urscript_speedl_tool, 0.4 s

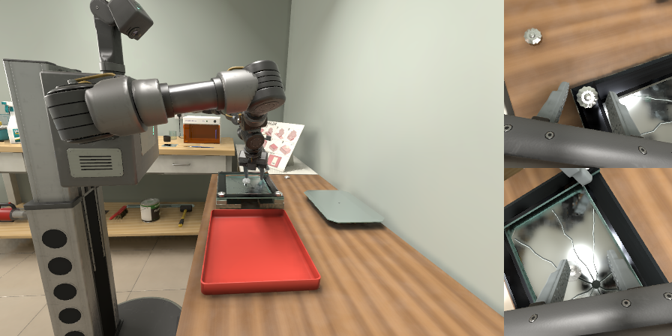R 20 289 960, 7 86 51, 99 2 -17, 54. L 74 305 1123, 46 86 -21, -42 0 -91, 54. Base. Camera 366, 1 26 97, 100 -4 0

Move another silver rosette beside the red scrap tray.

speedl(in_tool([0.000, 0.000, 0.000, 0.00, 0.00, 0.00]), a=5) # right
rq_move(129) # right
speedl(in_tool([0.000, 0.001, -0.001, -0.01, 0.00, 0.00]), a=5) # left
rq_move(216) # left
set_base([0.000, 0.000, 0.000])
